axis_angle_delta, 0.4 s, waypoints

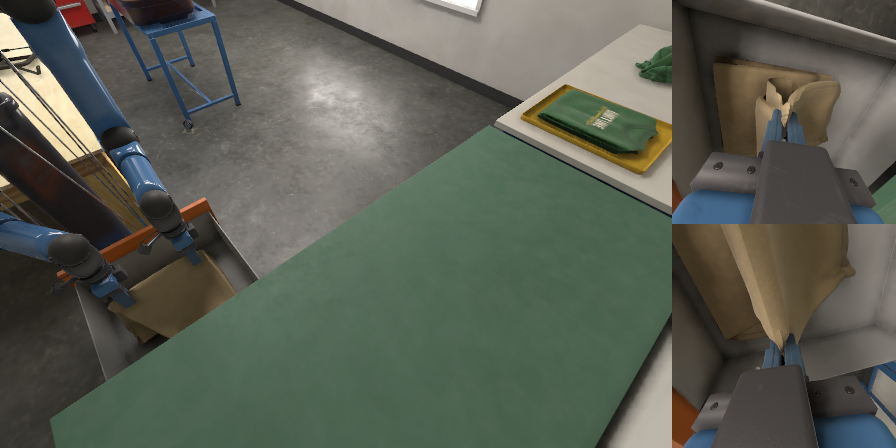R 463 -151 168, 14 -5 -99, 93 -33 15, 9. L 526 43 168, 14 -5 -99, 93 -33 15, 10. Base. Camera 1161 -157 970, -32 52 -79, 86 51 -2

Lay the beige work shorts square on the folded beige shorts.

right position: -6.4 2.0 -7.1; rotation: 0.35 0.94 0.05 3.6; gripper: 0.4
left position: -6.3 2.1 -7.1; rotation: 0.31 0.95 0.02 3.6; gripper: 0.5
base: 0.0 0.0 0.0
